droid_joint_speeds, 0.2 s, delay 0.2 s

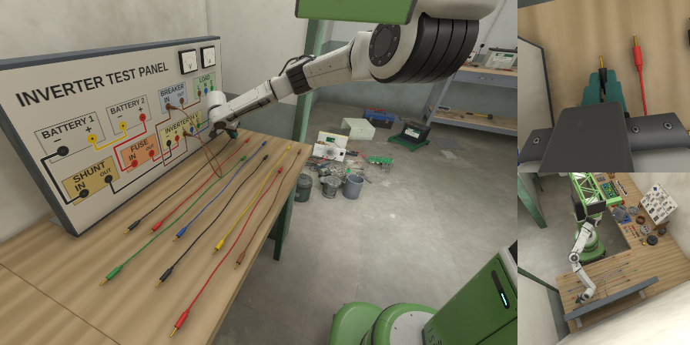R joints 55 73 -116 68 48 -75 122, 872 -385 38, 1 -58 -82, -100 -2 0, 10. Torso joints 535. Base. Camera 388 475 518, 31 -76 -57, -91 -41 5

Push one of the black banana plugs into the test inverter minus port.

[0.45, 0.28, 0.06, 1.15, -0.21, -0.22, -0.11, 1.00, 0.001, 0.000, 0.000, 0.00]
